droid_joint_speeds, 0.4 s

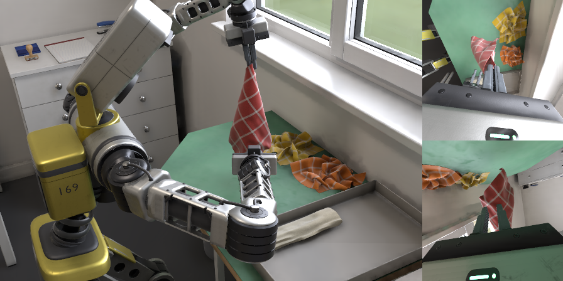R joints 99 67 -113 130 47 -6 37, 425 -78 153, 48 82 -31, -86 51 0, 19. L joints 122 11 -85 58 108 -108 -57, 492 48 358, 13 -5 -99, 93 -34 14, 2. Torso joints 301. Base. Camera -151 -1078 875, 35 79 -50, 90 -44 -5

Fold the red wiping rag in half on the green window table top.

[0.00, 0.00, 0.00, 0.00, 0.00, 0.00, 0.00, 0.83, 0.00, 0.00, 0.00, 0.00, 0.00, 0.00, 0.00, 1.00, 0.000, 0.000, 0.000, 0.000]
